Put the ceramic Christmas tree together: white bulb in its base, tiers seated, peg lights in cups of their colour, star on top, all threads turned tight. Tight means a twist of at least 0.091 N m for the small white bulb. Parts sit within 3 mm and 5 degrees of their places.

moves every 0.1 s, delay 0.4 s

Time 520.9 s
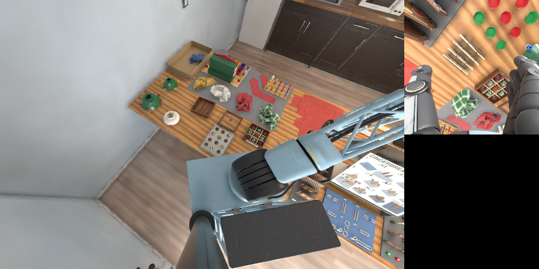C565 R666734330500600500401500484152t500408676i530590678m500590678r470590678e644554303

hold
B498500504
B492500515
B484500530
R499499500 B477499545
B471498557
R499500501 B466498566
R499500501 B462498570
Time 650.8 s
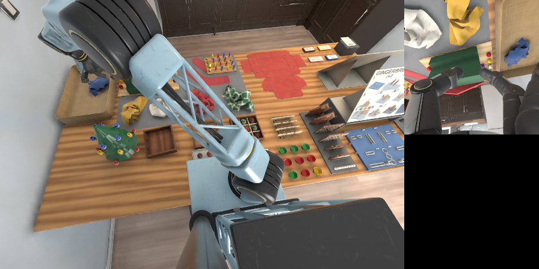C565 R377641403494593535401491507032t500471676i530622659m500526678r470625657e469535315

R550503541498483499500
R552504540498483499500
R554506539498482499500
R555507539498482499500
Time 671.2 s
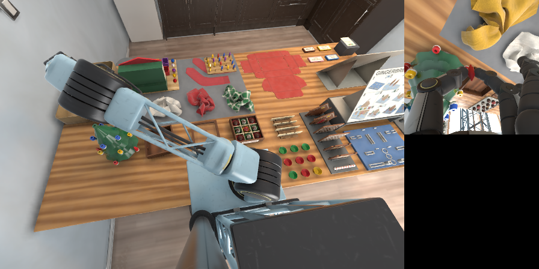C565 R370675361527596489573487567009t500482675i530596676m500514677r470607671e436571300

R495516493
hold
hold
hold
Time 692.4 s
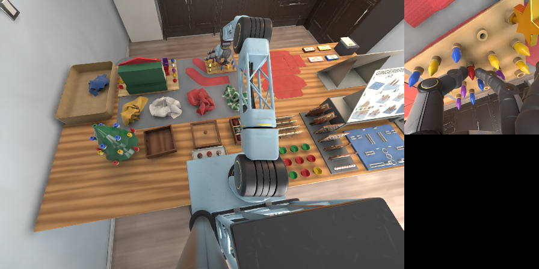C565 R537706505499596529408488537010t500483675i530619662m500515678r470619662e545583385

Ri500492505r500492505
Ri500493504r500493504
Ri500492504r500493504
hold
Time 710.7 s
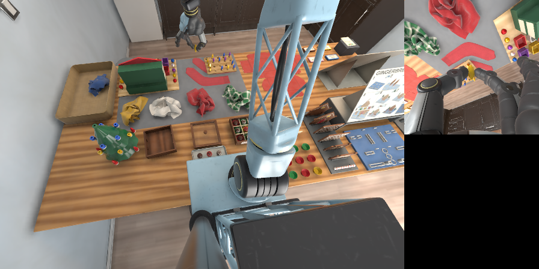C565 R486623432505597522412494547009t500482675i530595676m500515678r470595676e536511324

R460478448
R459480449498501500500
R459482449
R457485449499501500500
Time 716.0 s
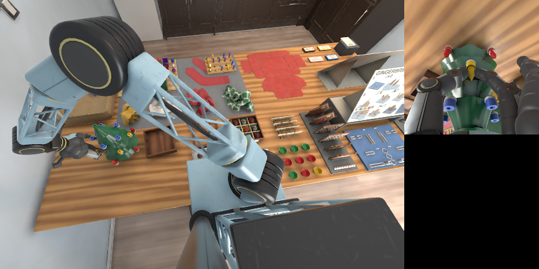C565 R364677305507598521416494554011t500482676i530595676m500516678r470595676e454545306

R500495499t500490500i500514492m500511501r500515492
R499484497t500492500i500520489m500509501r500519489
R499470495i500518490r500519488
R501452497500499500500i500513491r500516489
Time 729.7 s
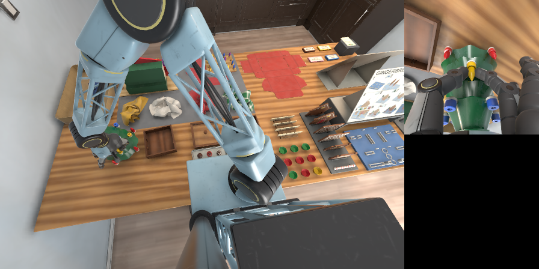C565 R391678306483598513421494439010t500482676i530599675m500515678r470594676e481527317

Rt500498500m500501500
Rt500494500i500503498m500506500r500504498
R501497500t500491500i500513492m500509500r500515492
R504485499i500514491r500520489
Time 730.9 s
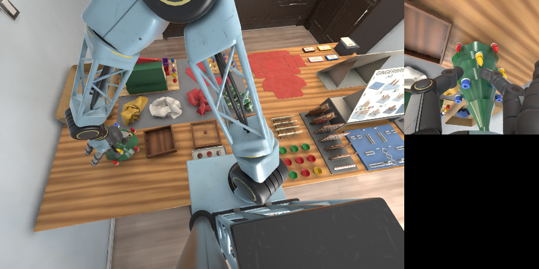C565 R404659312483598513420494440032t500471676i530623659m500526678r470623658e499515313

R545497552501501500500
R544500553502502501500
R543502553503503501500
R541504553504505502500
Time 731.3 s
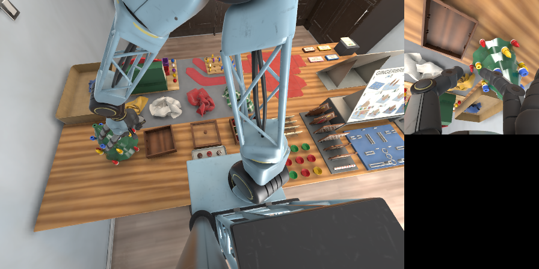C565 R420655328482598513420494440032t500471676i530625657m500526678r470624657e513506304

R540506553505506502500
R539508554505506503500
R537509554506506503500
R536510555506506503500
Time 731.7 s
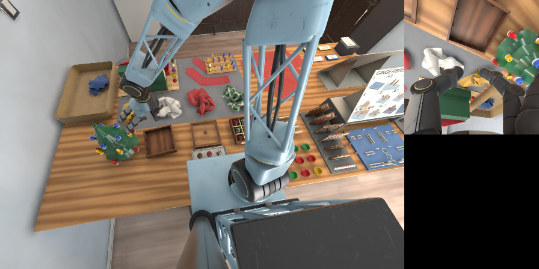C565 R439656352481596518417494444032t500471676i530625657m500526678r470624657e523504305

R535510555506507502500
R535510557507507502500
R534510557507507503500
R532511557507507503500
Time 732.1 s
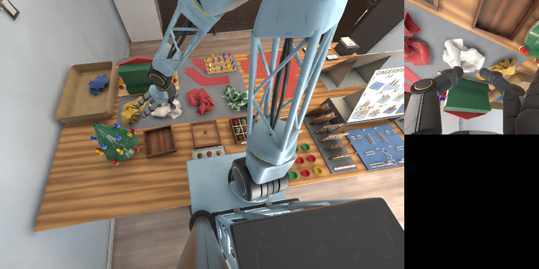C565 R452659372478594525414493450032t500471676i530625657m500526678r470624657e527505310

R532511558507507502500
R531512558507506502500
R529511559507506502500
R530512559507507502500
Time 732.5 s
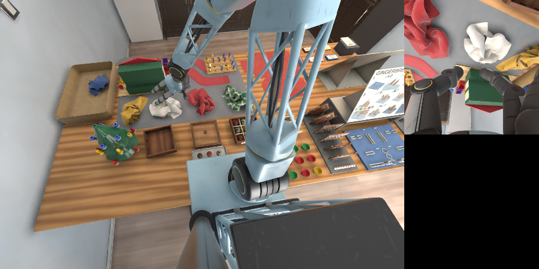C565 R466663395477591534410493458032t500471676i530625657m500526678r470624657e528509318

R528512559507507502500
R527512559507506502500
R528512561506505502500
R527512561506505501500
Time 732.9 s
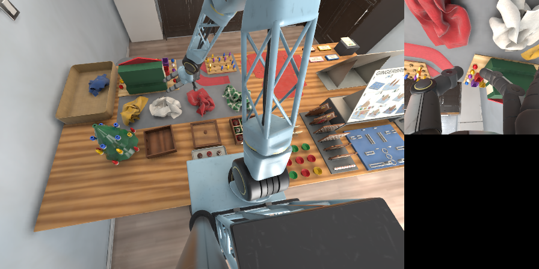C565 R478668418478587544406494465032t500471676i530625657m500526678r470624657e525514328

R526512561505505501500
R523512560504504501500
R524512560503502501500
R522511557502501500500
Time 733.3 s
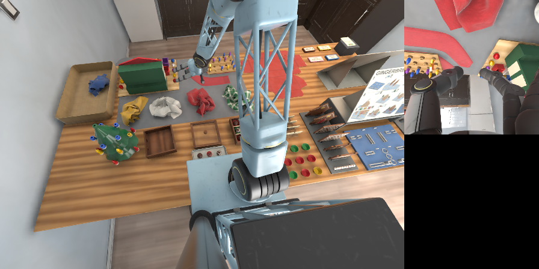C565 R489673443480583552404494472032t500471676i530625657m500526678r470624657e525523341

R519509553
R518509552e539534531
R521510556e542540532
R521511560e543547532
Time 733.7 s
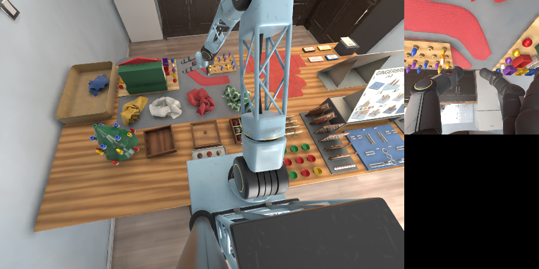C565 R500679469482581555403495476032t500471676i530625657m500526678r470624657e536535356

R522512561e541553531
R522513560e533556529
R522513560e518556527
R520515560e504557525
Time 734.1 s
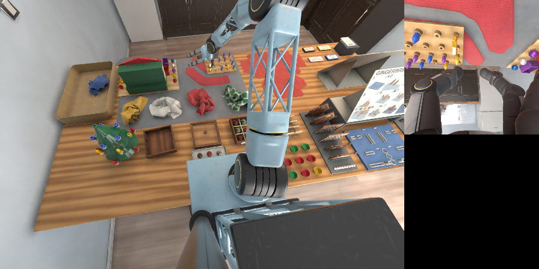C565 R509683492482581555403495476032t500471676i530625657m500526678r470624657e553551369

R517517554e499557522
R513519544e499555519
R508518529e498542513
R503516516e497528508
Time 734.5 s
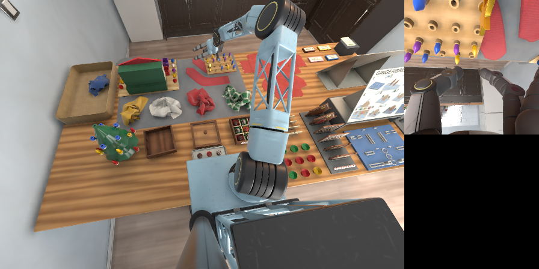C565 R517688513482581555403494476032t500471676i530625657m500526678r470624657e562574380

R499509506e497512503
Re498503501
hold
R499500500
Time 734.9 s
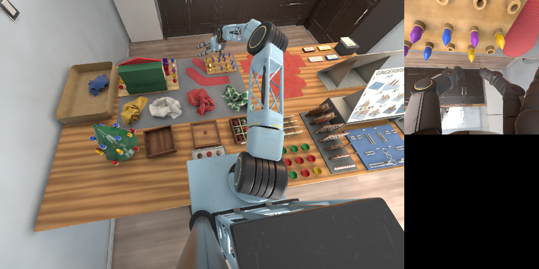C565 R522696527481581555403494476032t500471676i530625657m500526678r470624657e562593386

Rt500501500m500499500
R499507500t500504500m500495500
R498517500t500507500m500492500
R498523500t500510500m500489500
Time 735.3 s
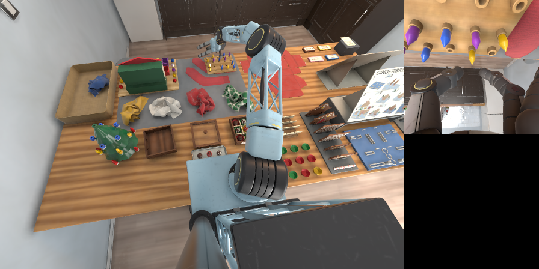C565 R521696527481581556403494476032t500471676i530625657m500526678r470624657e562593386

R499521500t500510500m500494500
R500513499t500505500m500494500
R500508499t500501499m500498499
Rt500502498i500499501m500492497r500498502
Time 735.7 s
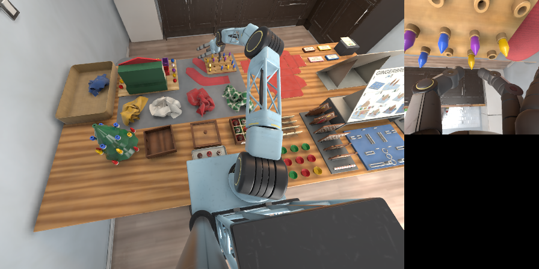C565 R521702527481581556403494476020t500477676i530625657m500520679r470624657e561597387

Rt500506497i500495504m500487495r500495504
Rt500509497i500491507m500485494r500493506
Ri500492507r500492506
Rt500509497i500492506r500492506
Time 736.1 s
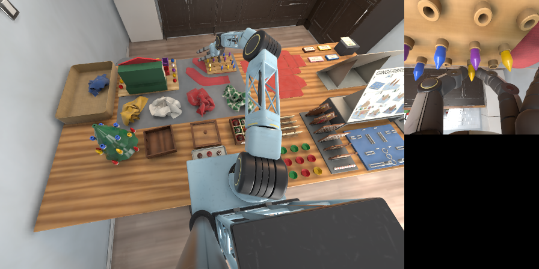C565 R521706527481581556403494476012t500481676i530625657m500516678r470624657e561599388

R500497500i500492506r500492506
R500486500i500492506r500492505
R499474499500501501500i500492505r500492505
R495464493500508501500i500493504r500492505
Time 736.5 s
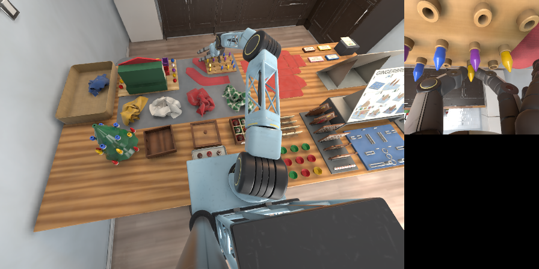C565 R521706527481581556403494476009t500481675i530614665m500514678r470615664e561599387

R491464487500514500500i500497502r500492505
R485465481500518499500i500496502r500492504
R483470476499520499500i500496502r500492504
R482474472499520500500i500498501r500493504
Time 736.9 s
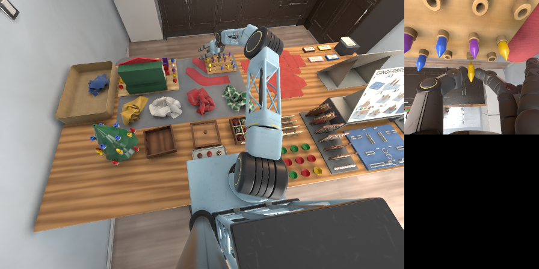C565 R520697526483581557402493480009t500481675i530606671m500514678r470607670e559592386

R480476471500520500500i500497501
R481479469499520499500i500497501e443467478
R479481469499521499500e453474479
R479483467499522499500i500496502r500499500e459479480
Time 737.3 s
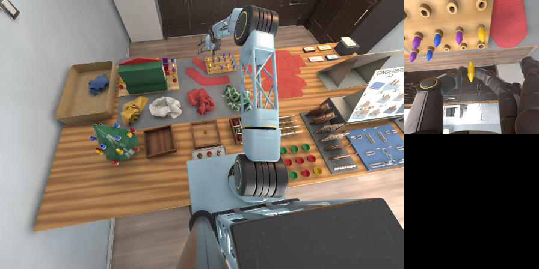C565 R514685517497581559400493505009t500481675i530601674m500514678r470598675e539570379

R476484464499524499500i500496502e455483478
R473484462499525499500e451486477
R470484457499529499500e448491475
R468485453499532499500e450496476
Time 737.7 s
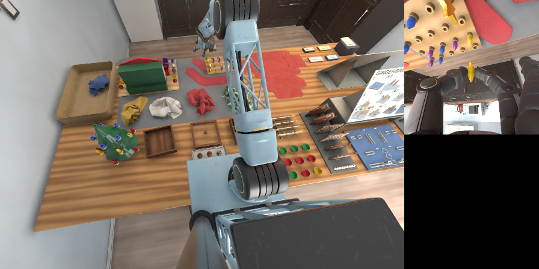C565 R507677505514581557406493533009t500481675i530598675m500514678r470595677e520558371

R466486450499534499500
R465487450499535499500
R466489450499536499500
R466491450498536499500
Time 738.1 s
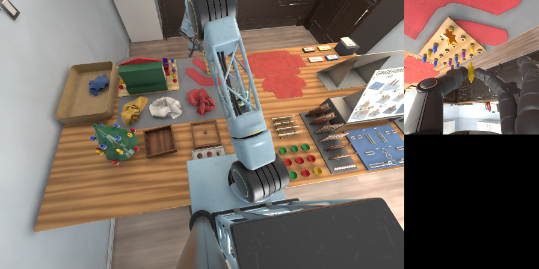C565 R497670488534581548425493566009t500481675i530595676m500514678r470594676e501553361

R466492450498536499500
R467493450498536500500
R467495450499536500500
R468496450498537500500
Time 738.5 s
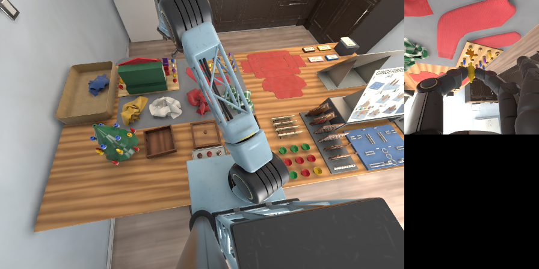C565 R483665465554581523470493595009t500481675i530595676m500514678r470594676e486555354

R468496451498537499500
R469497451498537499500
R469498450498536500500
R469498450498537501500
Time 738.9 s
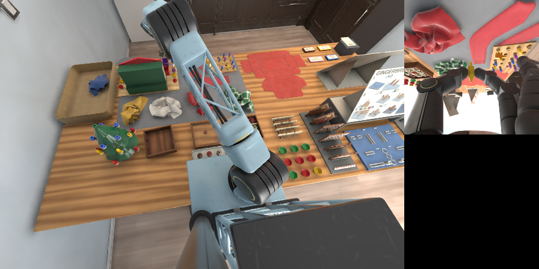C565 R471663447558581498513493599009t500481675i530595676m500514678r470594676e478561353

R470498450498537500500
R470499451498537500500
R469499450498536501500
R470499449499536501500
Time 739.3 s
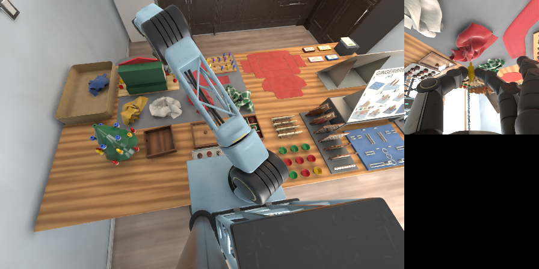C565 R459662427550581470559493580009t500481675i530595676m500514678r470594676e475564352

R470500448499536501500
R469500449499536501500
R469501449499536501500
R469501448499536501500
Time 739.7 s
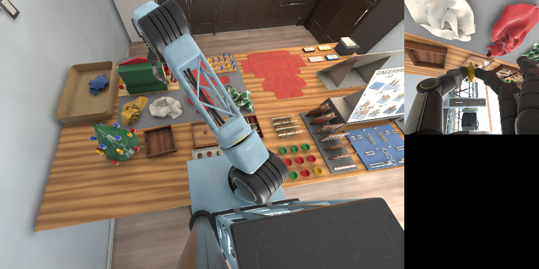C565 R447661406529581450590494542009t500481675i530595676m500514678r470594676e475557347

R469502447499535501500
R469502447499534501500
R468503446499534501500
R468503446499534501500
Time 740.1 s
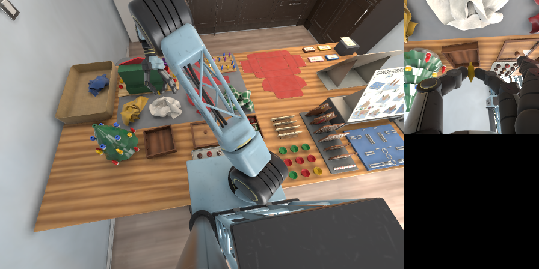C565 R434662385502581442600494494009t500481675i530595676m500514678r470594676e477545338

R468504445500533500500
R467505445500532500500
R466506445500531500500
R467508447500530501500
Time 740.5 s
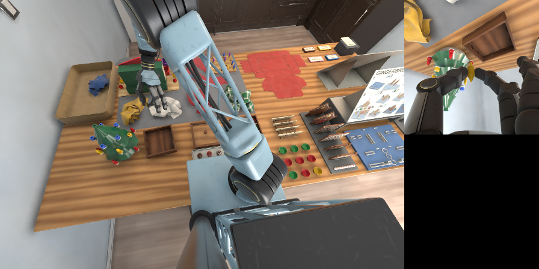C565 R419663361471581449583494445009t500481675i530595676m500514678r470594676e480531324

R472510454500527501500
R477513462500524500500
R486515476500517500500e494497485
R493515487500511500500e492502494
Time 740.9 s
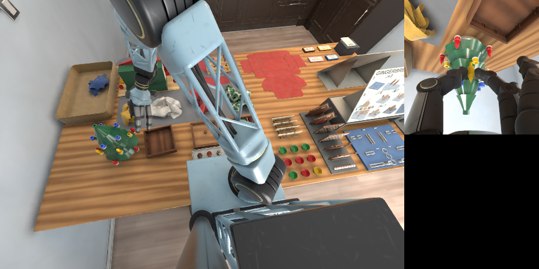C565 R405666340452581465553495415009t500481675i530595676m500514678r470594676e483521309

R498510496e495503500
hold
R500501500
hold
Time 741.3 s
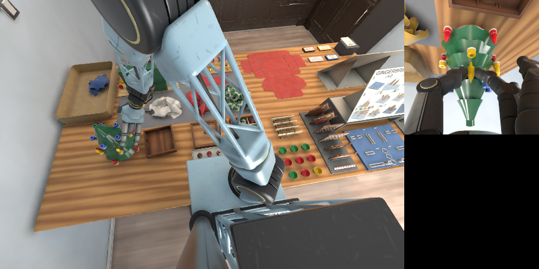C565 R400672332446581476534495406009t500481675i530595676m500514678r470594676e482519303

hold
R498503499
R497507498
R497510498
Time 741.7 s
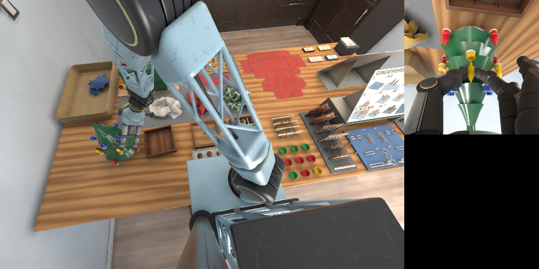C565 R400673332446581476533495406009t500481675i530595676m500514678r470594676e481520303

R499510500
R501509500
R501509500
hold
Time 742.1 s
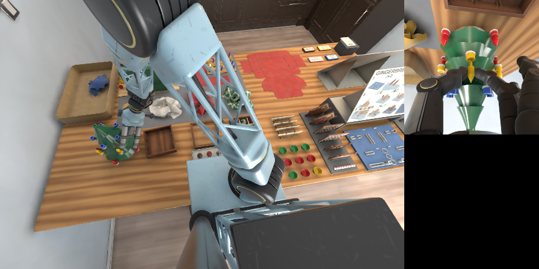C565 R399675331446581476533495406009t500481675i530595676m500514678r470594676e480521304

R500502500
hold
hold
R500500500500499500500t500505499m500493498
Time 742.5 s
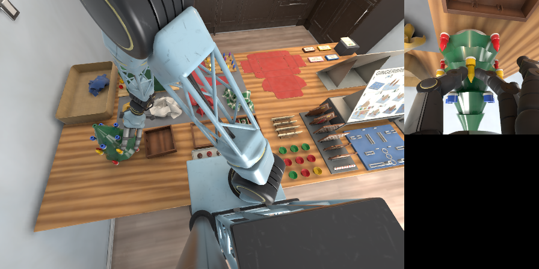C565 R399679331446581476533495406009t500481675i530595676m500514678r470594676e478523306

Rt500499500m500499500
R500500500500499500500m500501500
Rt500499500
Rt500499500m500501500
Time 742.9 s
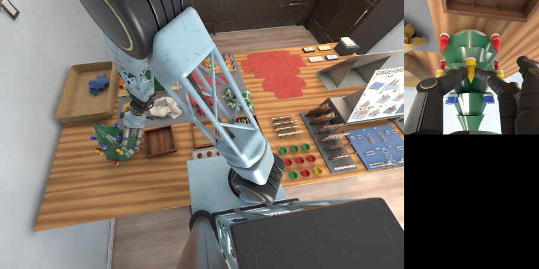C565 R399679331446581476534495406010t500481675i530595676m500515678r470594676e478523306

Rt500499500
Rt500495500i500502499m500505500r500502499
R502497501t500490500i500515492m500511500r500515492
R508490504500498500500t500491500i500519489m500510500r500517491
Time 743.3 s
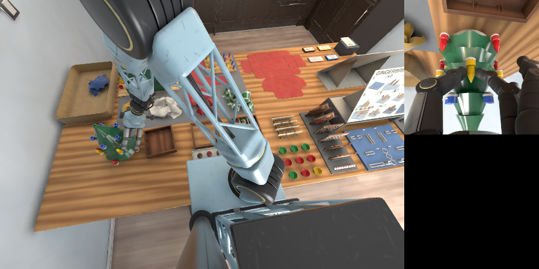C565 R399679331446581476535495406013t500480676i530595676m500516678r470594676e478523306

R515483509500494499500t500495500i500519489r500517490
R525480521501487499500i500515489r500516489
R533482531501479498500i500512491r500514490
R541487541501474497500i500508493r500510492e504506518
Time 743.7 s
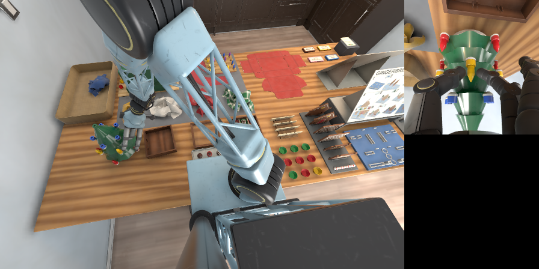C565 R400677332447581475535495407028t500473676i530606671m500524678r470605671e479522306

R544492545502472496500r500505495
R543496547503471496500i500502498
R542499547503470497500r500502499
R542501547503470497500i500501499
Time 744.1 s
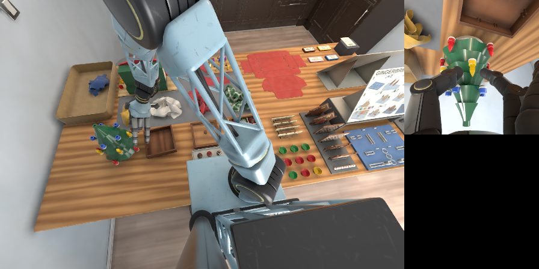C565 R412670342456582464557495418033t500471676i530622659m500527678r470622659e483521309

R542502547503470497500
R541502546504469497500
R540504546504468498500
R540505546504467499500
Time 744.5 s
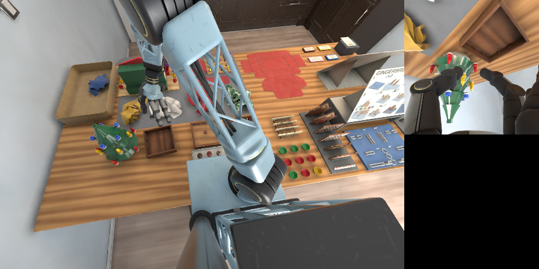C565 R430669361476586454585495448033t500471676i530624657m500527678r470625657e483527320

R540505546505467499500
R540504545505467499500
R539505544505467500500
R539506544505466501500
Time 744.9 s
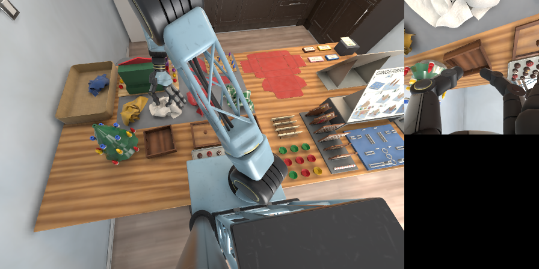C565 R447670380499588453599495488033t500471676i530624657m500527678r470625657e482535331

R540506544505466501500
R540506543505466501500
R539506544505466502500
R540506544505466503500
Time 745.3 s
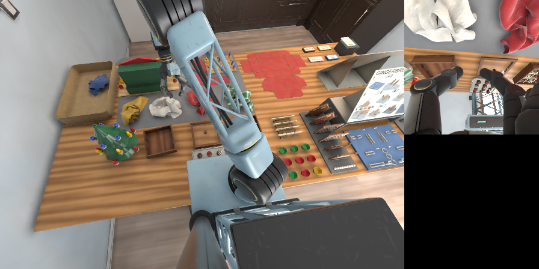C565 R465672400520591464592496539033t500471676i530624657m500527678r470625657e484539338

R541506543504466503500
R541507543504466503500
R540507544504466504500
R541507544503466504500
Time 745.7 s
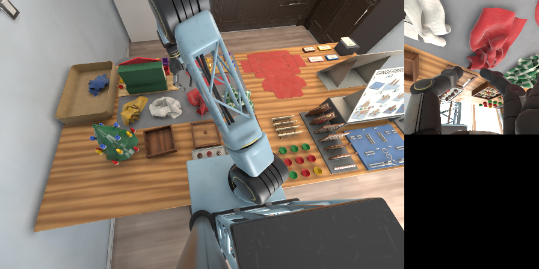C565 R479674416529593479569495572033t500471676i530624657m500527678r470625657e489540343

R541507544503466504500
R542508544502467504500
R541508545501467505500
R543508545501468505500
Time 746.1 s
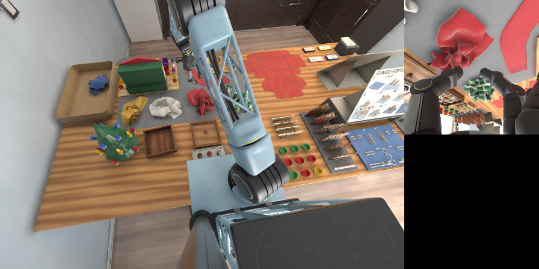C565 R496677434530595496529495596033t500471676i530624657m500527678r470625657e498540349

R543509545501468505500
R541509544500469504500
R541510545499469504500
R541510545499470504500
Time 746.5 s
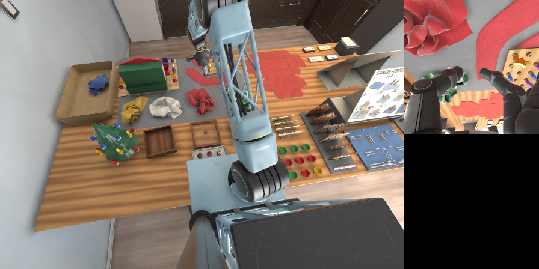C565 R512680452523597508484495599033t500471676i530624657m500527678r470625657e514542357

R543511546499470504500
R543512546499471504500
R543515546498472504500
R538516541498474503500
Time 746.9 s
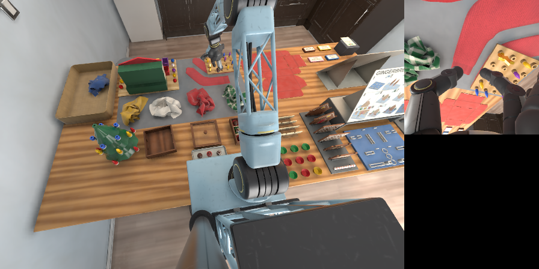C565 R530685472511598514440496580033t500471676i530624657m500527678r470625657e535549367

R533517535499478502500
R522516524500483502500
R513515514500487501500
R505509507500493501500
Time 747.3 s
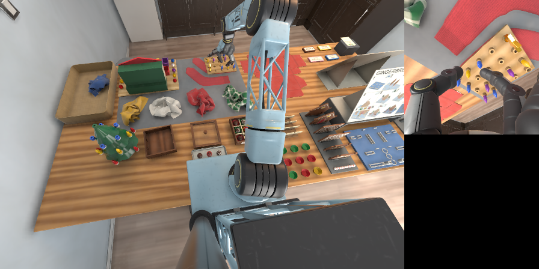C565 R545690488503599513417495555033t500471676i530624657m500527678r470625657e555567377

R501503502
hold
hold
hold
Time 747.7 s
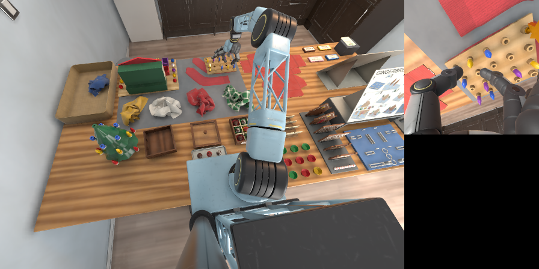C565 R551695495499599511408494538033t500471676i530624657m500527678r470625657e562579382

R501512500t500503500m500496500
R502522500t500507500m500493500
R502526500t500510500m500490500
R501518501t500511500m500493500
